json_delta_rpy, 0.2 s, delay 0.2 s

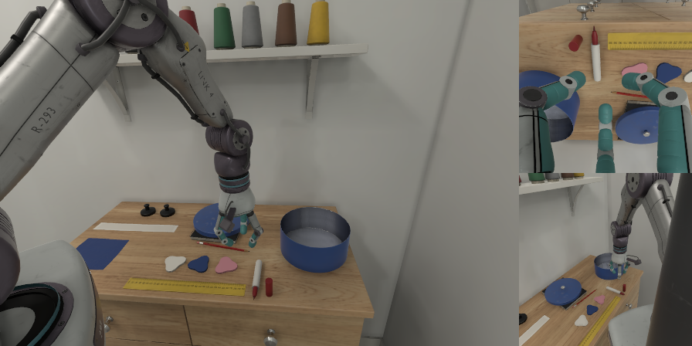R 414 52 162, 4 0 -100, -25 97 -1, 39, tips 0 -29 123, 22 13 123, -22 13 123. Camera 184 -310 494, 57 72 -39, 77 -63 -3

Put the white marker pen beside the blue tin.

{"arm": {"position": {"x": 7.7, "y": 5.7, "z": -21.1}, "rotation": {"roll": 0.0, "pitch": 0.6, "yaw": 8.2}, "grip": 0.38}}
